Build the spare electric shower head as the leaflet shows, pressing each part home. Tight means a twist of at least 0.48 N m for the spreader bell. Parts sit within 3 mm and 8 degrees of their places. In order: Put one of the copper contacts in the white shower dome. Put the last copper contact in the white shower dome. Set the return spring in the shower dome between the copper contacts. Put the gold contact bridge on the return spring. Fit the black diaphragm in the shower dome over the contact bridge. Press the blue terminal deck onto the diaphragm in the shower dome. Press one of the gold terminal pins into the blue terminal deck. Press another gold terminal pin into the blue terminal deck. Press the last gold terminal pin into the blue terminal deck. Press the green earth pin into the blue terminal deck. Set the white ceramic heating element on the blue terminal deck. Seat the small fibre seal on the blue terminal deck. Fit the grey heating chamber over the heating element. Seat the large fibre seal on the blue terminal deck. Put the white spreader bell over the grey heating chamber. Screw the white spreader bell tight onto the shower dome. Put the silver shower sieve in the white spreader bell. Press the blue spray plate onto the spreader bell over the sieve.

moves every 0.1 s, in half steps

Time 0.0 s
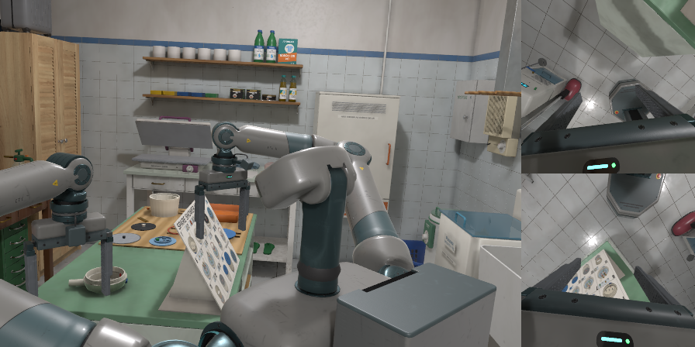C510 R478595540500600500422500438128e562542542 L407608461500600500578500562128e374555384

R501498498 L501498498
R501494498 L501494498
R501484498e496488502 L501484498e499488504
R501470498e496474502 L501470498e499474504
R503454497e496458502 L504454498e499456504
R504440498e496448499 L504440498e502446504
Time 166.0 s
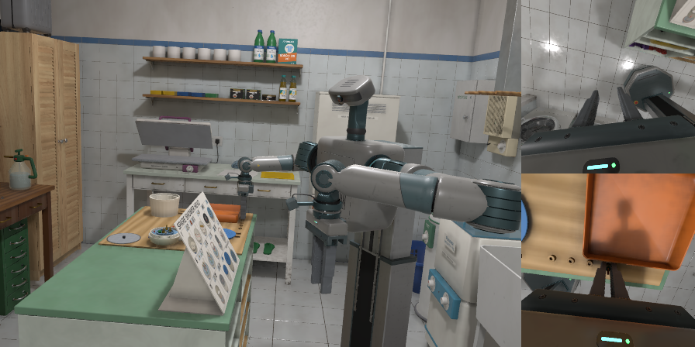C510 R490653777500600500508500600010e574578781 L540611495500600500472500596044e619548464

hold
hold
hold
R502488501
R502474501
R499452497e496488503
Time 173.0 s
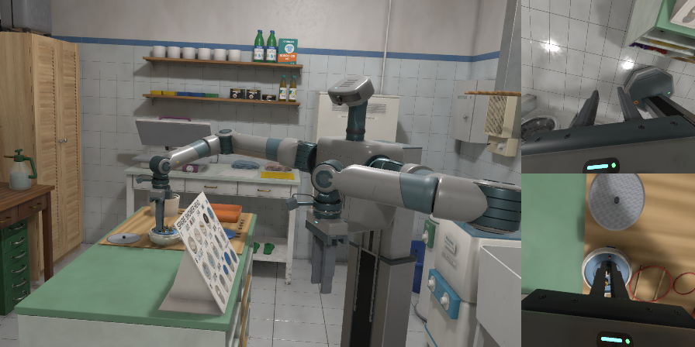C510 R406643690500600500511500599010e469554743 L540611495500600500472500596044e619548464

R502504501
R502508501
R503510499
hold
R504504500500500500510
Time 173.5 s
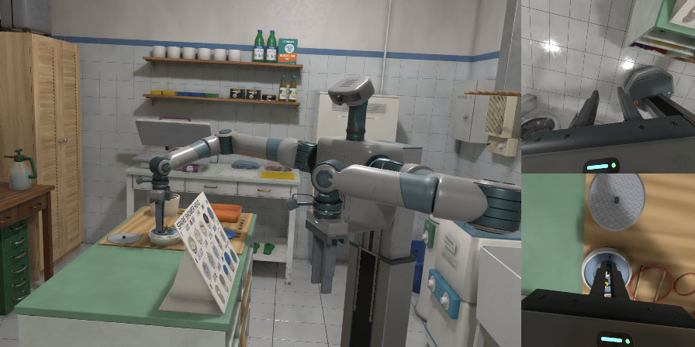C510 R406644690500600500511500599010e469555743 L540611495500600500472500596044e619548464

R504504500500500500507
hold
R502502501
hold
hold
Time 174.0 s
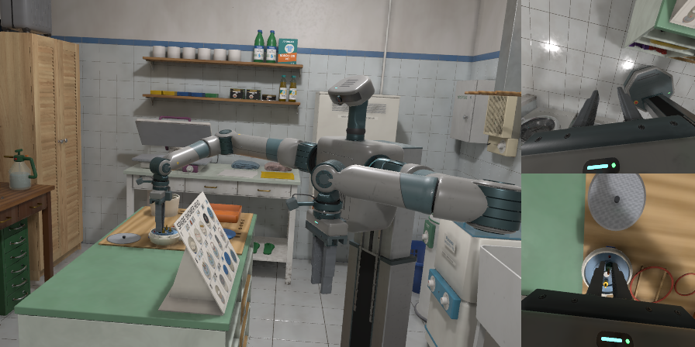C510 R406644690500600500511500599017e469555743 L541611495500600500472500596044e619548464

hold
hold
R502470501
R504438502
R504412509500498500500
R508410523500496500540e516472517
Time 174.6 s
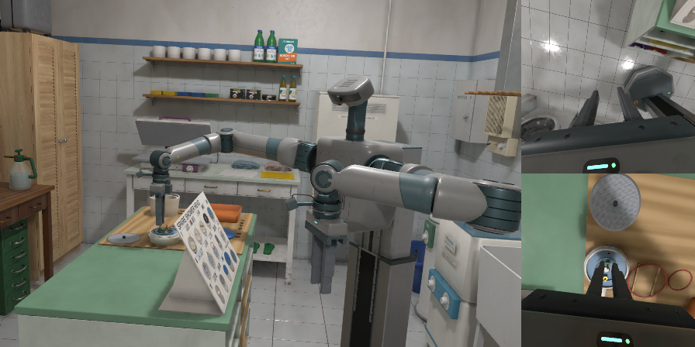C510 R406635690500600500510500599017e470553744 L540611495500600500472500596044e619548464

R516430554500490500540e529482534
R524454590500486500540e547490552
R532480622501482498519e563510568
R537494638501480498500e574520574
R539502643500476500500e576524570
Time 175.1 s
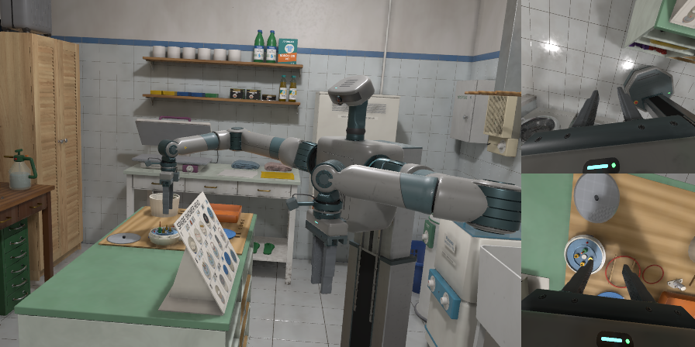C510 R411628710500600500499500600069e480552756 L540611495500600500472500596044e619548464

R538504645500476500500
R538504645500474500500
R538506645500474500500
R541506644500474500500
R541506644503476499500
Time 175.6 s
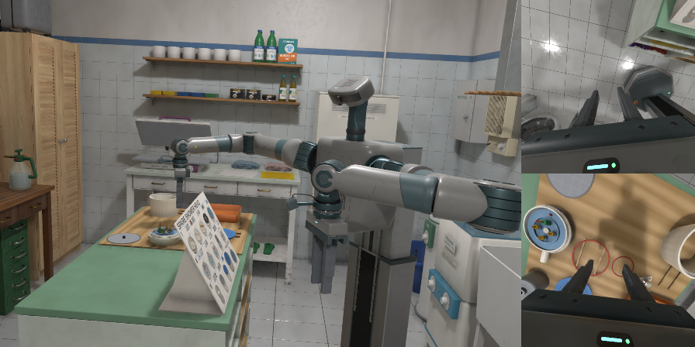C510 R418630740500600499481501598069e497558769 L540611495500600500472500596044e619548464

R540506646503476499500
R538508645503476499500
R539516643500476500500
R538526636502478501500
R531540612502482501500
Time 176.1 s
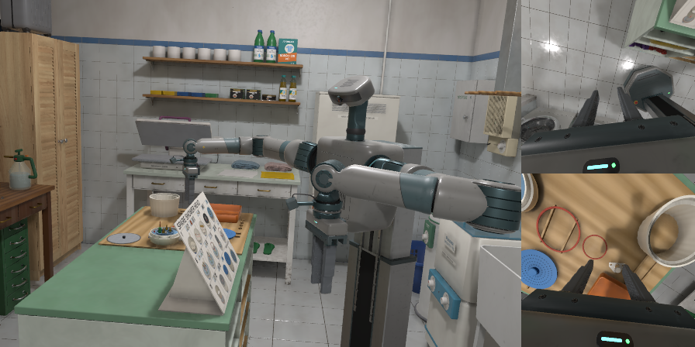C510 R425633769500600499465501594069e510561775 L540611495500600500472500596044e619548464

R524550579502488501500
R513540543
R506522519
hold
hold
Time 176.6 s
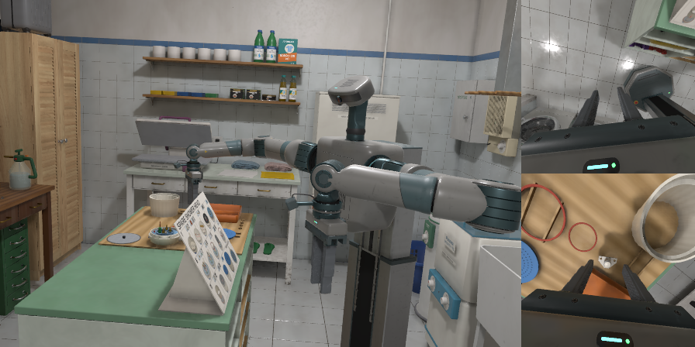C510 R427640777500600500462500592069e512562777 L540611495500600500472500596044e619548464

hold
hold
R503514499500500500466
R504530500
R504542500
R503542499
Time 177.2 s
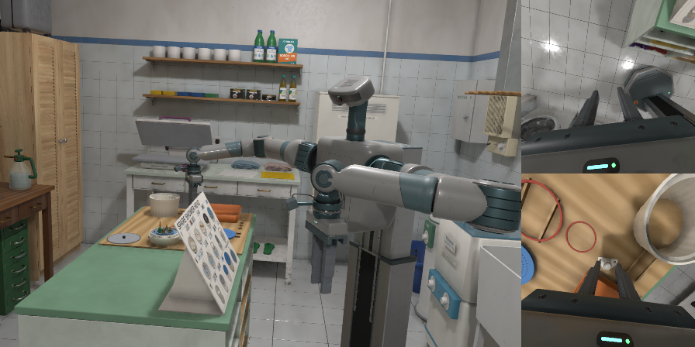C510 R428645777500600500462500592035e512562776 L540611495500600500472500596044e619548464

R503536499
R503528499
hold
R504508500
R503500499
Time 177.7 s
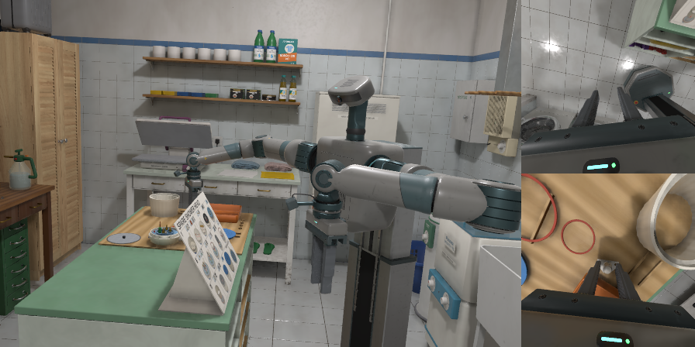C510 R428650777500600500462500592035e511562776 L540611495500600500472500596044e619548464

hold
hold
R503496499500500500464
hold
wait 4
R501474494e501508498
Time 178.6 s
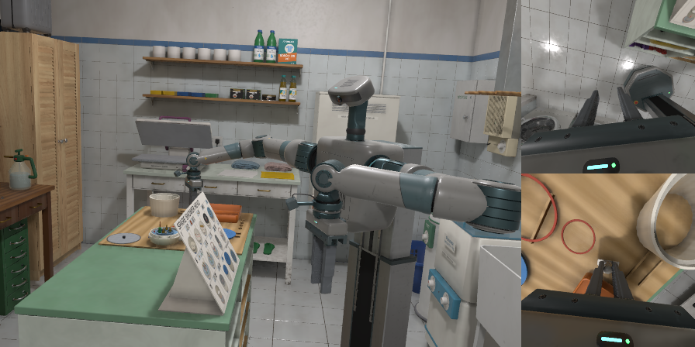C510 R428650777500600500462500592019e511562776 L540611495500600500472500596044e619548464

R498452483500502500500
R493438453500508500500
R487438423500512500500
R482444393500516500500
R479450378500518500500
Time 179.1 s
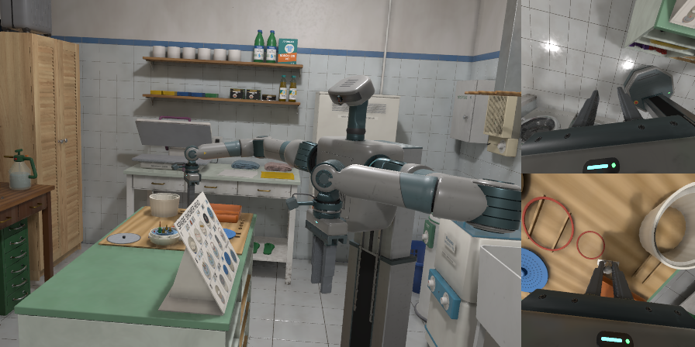C510 R426640766500600500467500594019e510562776 L540610495500600500472500596044e619548464

R479456373500520500500
R479460371500520500500
R479462371500522500500
R479462369498522499500
R479462369498524499500
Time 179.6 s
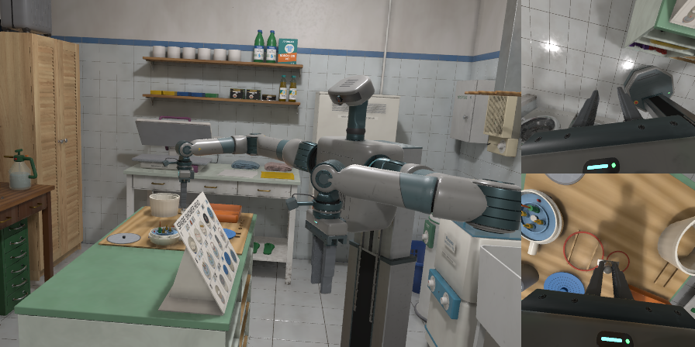C510 R421632740500600501481499598019e500559771 L540611495500600500472500596044e619548464

R479462369498524499500
R478462368500522500500e429470451
R479462371500522500500e429468446
R479462371500522500500e427466441
R479464371499522502500e428468436
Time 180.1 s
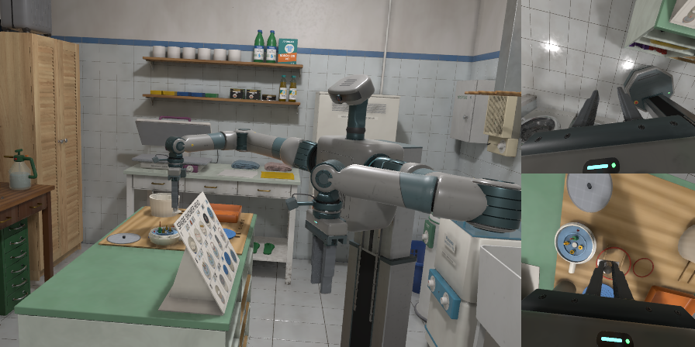C510 R416625716500600501496499600019e486553761 L540611495500600500472500596044e619548464

R479472371499520502500e429468433
R480486376499518502500
R485510401498514499500
R489526431498510499500
R495526463
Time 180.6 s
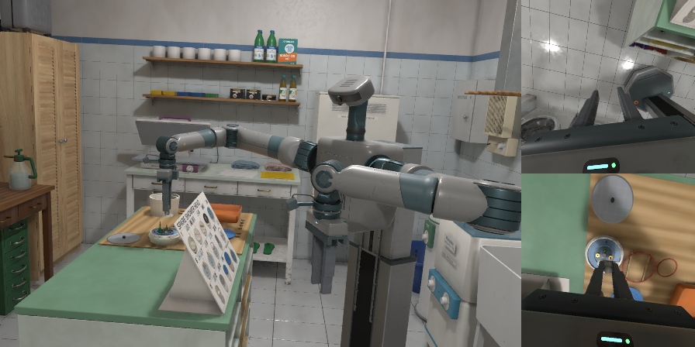C510 R412623691500600501509499600019e474549749 L540611495500600500472500596044e619548464

hold
hold
hold
hold
hold
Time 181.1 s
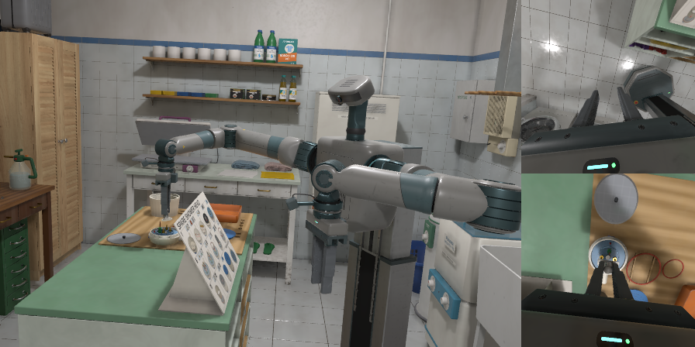C510 R411625689500600500510500599019e473549748 L540611495500600500472500596044e619548464

R502516501500496500500
R502534501500494500500
R502542501500494500500
R502538501
R502528501
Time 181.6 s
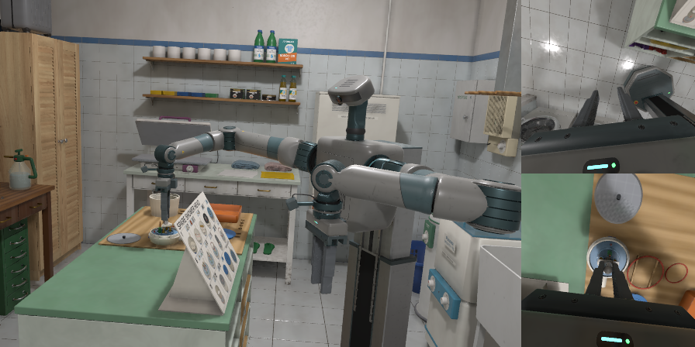C510 R411631689500600500507500600019e472551747 L540611495500600500472500596044e619548464

R502520501
R502512501
hold
hold
hold
R502502501
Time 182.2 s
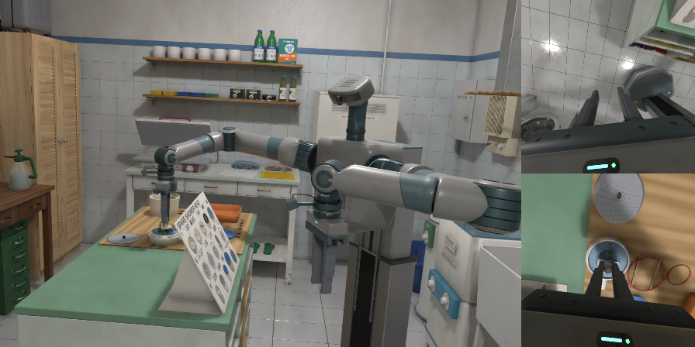C510 R411634689500600500507500600019e472552747 L540611495500600500472500596044e619548464

R502508501
R502512501
R502512501
R502508501
hold
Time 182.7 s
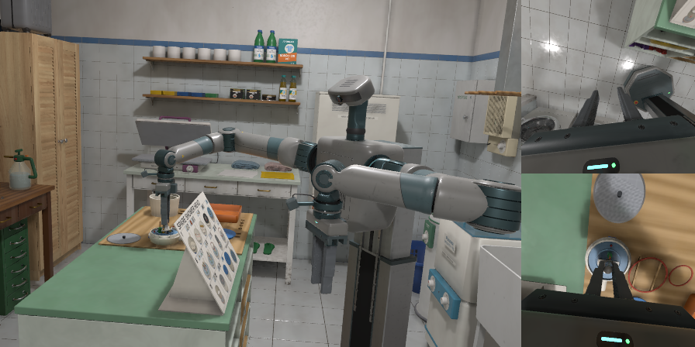C510 R411636689501600500507500600019e472552747 L540611495500600500472500596044e619548464

hold
hold
R502502501499500502510
R502502501499500502509
hold
hold
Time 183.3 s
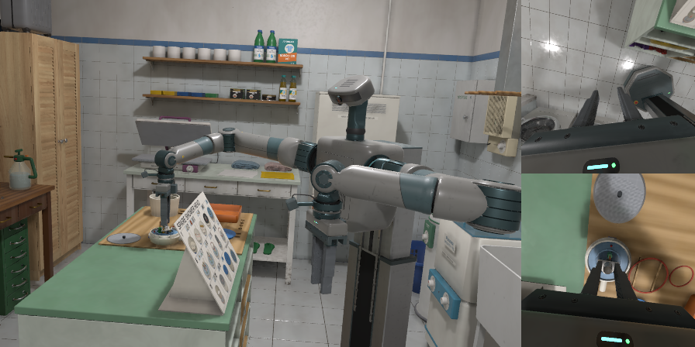C510 R411637689500600500507500600028e472553747 L540611495500600500472500596044e619548464

hold
hold
R502466501
R503436504500502500540
R506418526500508500540
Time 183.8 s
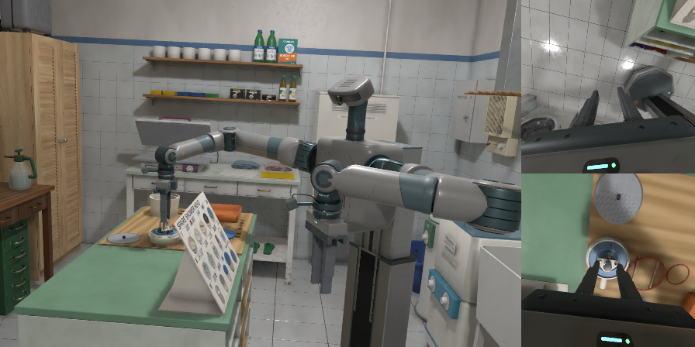C510 R411631689500600500508500600055e473552748 L540611495500600500472500596044e619548464

R512424554500518500540
R519452592500530500535
R524480620500540500500
R527506637501546498500
R528520642501548498500
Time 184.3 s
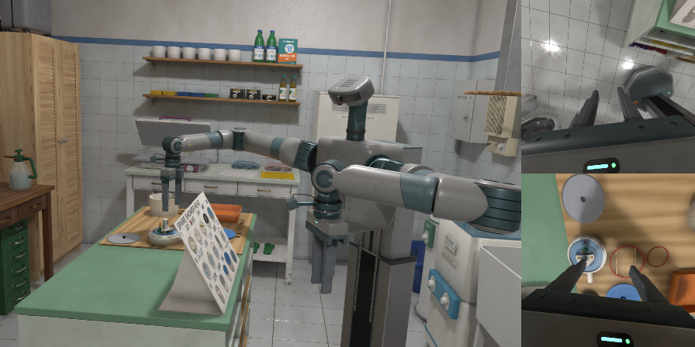C510 R414624707500600500528500596103e483553758 L540611495500600500472500596044e619548464

R527530639501550498500
R527534639500552500500
R528542638502550501500
R528550638502548501500
R526564630502546501500
